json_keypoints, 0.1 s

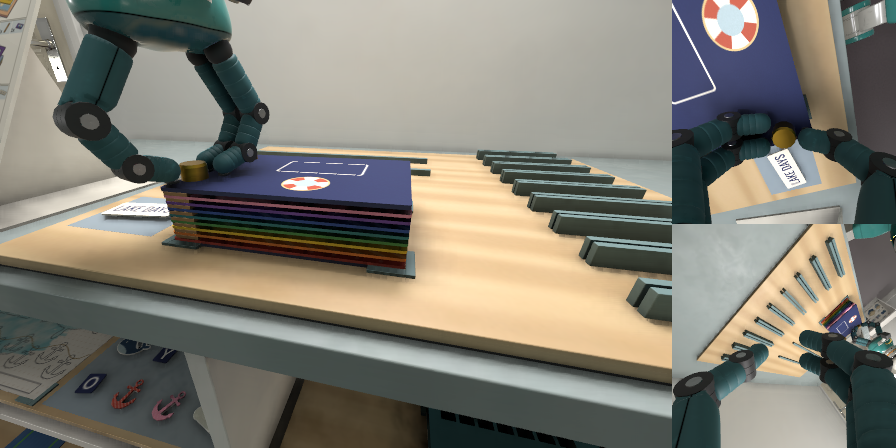R 517 -361 1016, -6 59 -80, -73 52 44, 27, tips 0 -23 145, 12 22 146, -12 21 146. L 361 177 838, -1 -1 -100, -94 35 0, 21, tips 0 20 129, 12 -18 131, -12 -18 131. Base. Head 13 25. Camera 179 21 896, 88 21 -42, 23 -97 0
{"right": {"points": [524.0, -432.3, 1112.6, 534.0, -373.3, 1005.9, 499.6, -348.6, 1026.8], "thumb": [0.0, -22.8, 145.3], "index": [11.5, 21.6, 146.4], "middle": [-11.5, 21.4, 146.2]}, "left": {"points": [361.9, 177.4, 957.9, 341.7, 183.9, 838.0, 380.5, 169.3, 837.8], "thumb": [0.0, 20.1, 129.4], "index": [11.5, -18.5, 130.7], "middle": [-11.5, -18.5, 130.9]}, "base": [0.0, 0.0, 0.000], "head": [0.232, 0.434]}

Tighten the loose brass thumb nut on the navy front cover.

{"right": {"points": [524.0, -432.2, 1112.7, 533.8, -373.1, 1006.0, 499.7, -348.6, 1026.8], "thumb": [0.0, -22.9, 145.0], "index": [11.5, 21.7, 146.3], "middle": [-11.5, 21.5, 146.2]}, "left": {"points": [361.4, 177.6, 957.9, 340.6, 174.6, 838.0, 381.8, 178.5, 837.8], "thumb": [0.0, 20.0, 129.4], "index": [11.5, -18.0, 130.5], "middle": [-11.5, -18.6, 130.8]}}
